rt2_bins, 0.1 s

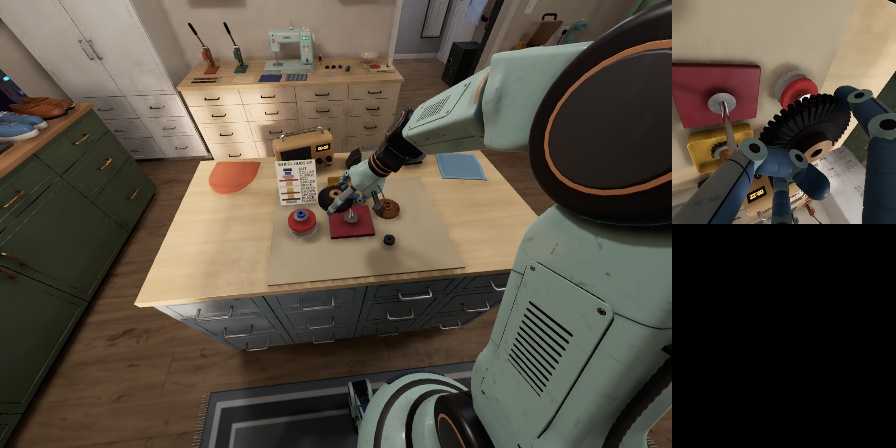R 485 127 216, 18 46 -87, 32 81 49, 83, tips 0 27 98, 55 27 149, -54 27 150. Base. Head -6 51. Camera 46 202 667, 62 -7 -78, -11 -99 0

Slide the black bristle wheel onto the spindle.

0 139 118 137 129 128 121 133 128 128 128 128 128 128 128 128 128 128 128 128 128 128
